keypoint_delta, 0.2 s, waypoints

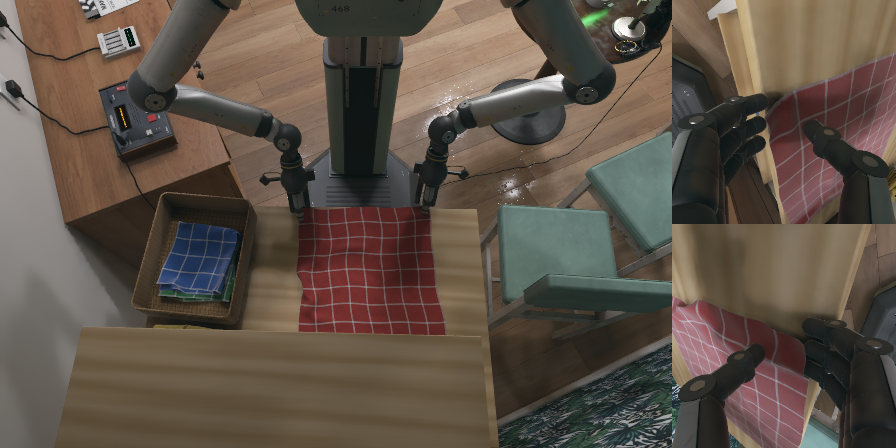R -136 1237 543, 8 84 -53, -12 54 83, 35, tips 0 -27 145, 23 25 147, 0 26 147, -23 23 146. L 227 1236 560, -11 85 -51, -18 -52 -83, 34, tips 0 27 145, 23 -23 147, 0 -25 147, -23 -25 147. Base. Camera 2008, -2 93 38, 100 3 0

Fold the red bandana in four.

R501494504499499497498503505t500498500i500502500m500501500r500504500 L500495505500498497501503505t500502500i500496500m500497500r500497500 B500500500
